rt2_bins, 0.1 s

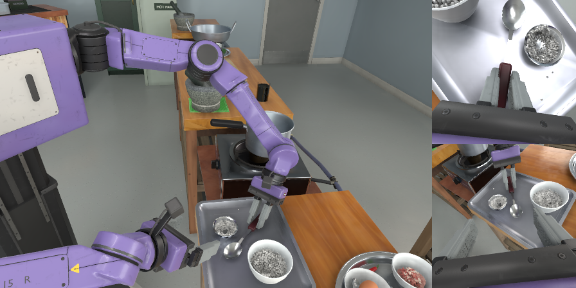R 492 138 162, 3 84 -54, 100 -4 0, 94. L 529 368 24, -1 -54 -84, -100 2 0, 20. Camera 756 -171 661, -48 69 -55, 81 59 3

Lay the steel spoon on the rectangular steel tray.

0 128 128 128 128 128 128 0 128 128 128 128 128 128 147
